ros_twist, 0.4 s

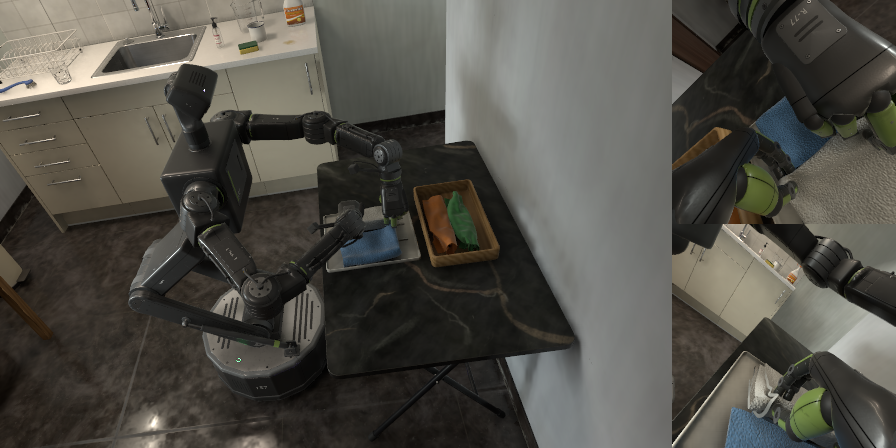R 420 -101 59, -1 34 -94, -3 94 34, 7, tips 16 38 123, 23 59 124, 6 62 125, -10 43 56, -22 42 51. L 546 -90 58, -1 35 -94, -4 94 35, 6, tips 17 -37 124, 24 -57 125, 6 -58 124, -10 -43 56, -22 -42 51. Base. Camera 525 -1177 1029, -10 74 -66, 99 0 -15

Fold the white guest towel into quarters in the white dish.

right_twist: {linear: {x: 0.001, y: 0.010, z: 0.017}, angular: {x: 0.34, y: 0.00, z: 0.00}}
right_gripper: {position: 0.000}
right_thumb: {thumb_x: 0.000, thumb_y: 0.000, thumb_z: 0.000}
right_index: {index_x: 0.000, index_y: 0.000, index_z: 0.000}
right_middle: {middle_x: 0.000, middle_y: 0.000, middle_z: 0.000}
right_ring: {ring_x: 0.000, ring_y: 0.000, ring_z: 0.000}
right_little: {little_x: 0.000, little_y: 0.000, little_z: 0.000}
left_twist: {linear: {x: 0.001, y: 0.009, z: 0.014}, angular: {x: 0.06, y: 0.00, z: 0.00}}
left_gripper: {position: 0.000}
left_thumb: {thumb_x: 0.000, thumb_y: 0.000, thumb_z: 0.000}
left_index: {index_x: 0.000, index_y: 0.000, index_z: 0.000}
left_middle: {middle_x: 0.000, middle_y: 0.000, middle_z: 0.000}
left_ring: {ring_x: 0.000, ring_y: 0.000, ring_z: 0.000}
left_little: {little_x: 0.000, little_y: 0.000, little_z: 0.000}
cmd_vel: {linear: {x: 0.000, y: 0.000}, angular: {z: 0.000}}
